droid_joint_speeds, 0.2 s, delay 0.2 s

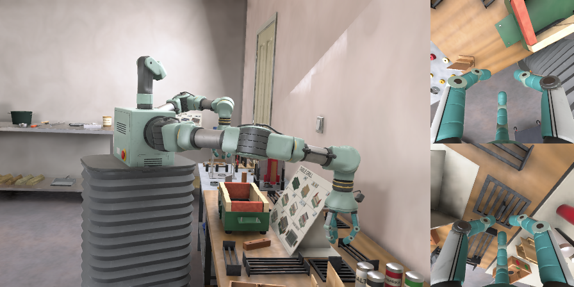R joints 101 72 -115 59 -108 95 -109, 441 -653 110, 0 0 -100, -41 -91 0, 28, tips 0 -22 147, 19 11 147, -20 11 147. L joints 110 34 -99 107 -107 105 -75, 465 139 240, 0 1 -100, -40 -92 -1, 47, tips 0 32 146, 27 -16 147, -27 -16 146. Torso joints 357. Base. Camera -407 -1440 517, 46 88 -12, 89 -46 4

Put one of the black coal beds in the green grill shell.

[-0.33, -0.04, 0.07, -0.07, 0.19, -0.31, 0.08, 0.80, 0.000, 0.000, 0.000, 0.000, 0.000, 0.000, 0.000, 0.000, 0.000, 0.00, 0.00, 0.00, 0.00, 0.00, 0.00, 0.00, 0.67, 0.000, 0.000, 0.000, 0.000, 0.000, 0.000, 0.000, 0.000, 0.000, 0.000, 0.000, 0.000, 0.00]
